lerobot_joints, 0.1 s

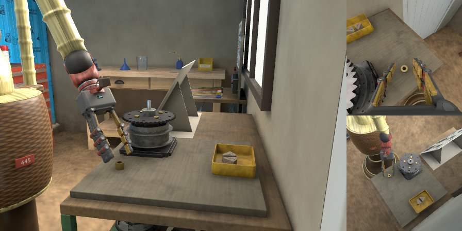R joints -22 -25 86 96 -113 22 -36, 497 86 71, 60 -13 -79, -22 -97 0, 54. Torso joints 267. Base. Camera 1004 -463 353, -50 83 -25, 85 52 0
{"j1.pos": -22.1, "j2.pos": -25.3, "j3.pos": 85.9, "j4.pos": 95.9, "j5.pos": -113.1, "j6.pos": 22.4, "j7.pos": -36.1, "grip.pos": 41, "t1.pos": 266.6, "forward.pos": 0.0, "left.pos": 0.0, "turn_left.pos": 0.0}

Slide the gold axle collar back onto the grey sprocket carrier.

{"j1.pos": -22.2, "j2.pos": -22.5, "j3.pos": 86.3, "j4.pos": 94.7, "j5.pos": -117.7, "j6.pos": 23.3, "j7.pos": -31.1, "grip.pos": 31, "t1.pos": 266.9, "forward.pos": 0.3, "left.pos": 0.0, "turn_left.pos": 0.0}
